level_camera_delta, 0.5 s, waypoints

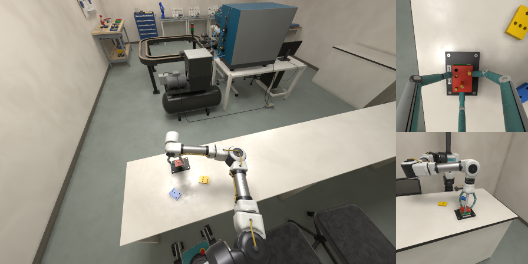R -144 897 464, 1 100 1, -25 1 -97, 55, tips 0 -33 199, 30 17 200, -29 17 199. Camera 944, 0 76 65, 100 0 0

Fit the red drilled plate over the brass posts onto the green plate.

R500505500500500500501t500499500i501500500m499501500
